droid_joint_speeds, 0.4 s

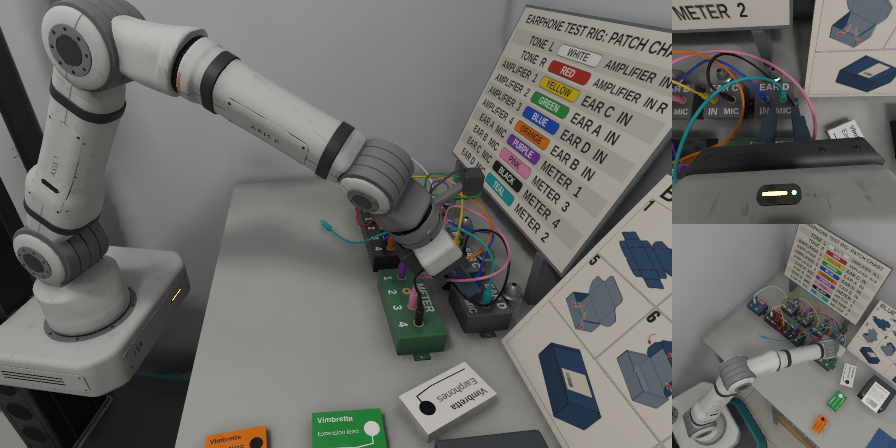R joints 9 27 90 31 32 -49, 747 -45 892, 58 19 -79, 32 -95 1, 20. Torso joints 293. Camera 640 -533 1281, -14 84 -53, 99 15 -1

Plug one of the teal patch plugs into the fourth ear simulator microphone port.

[0.00, -0.40, 0.07, -0.83, 0.53, 1.13, 0.82, 0.000]
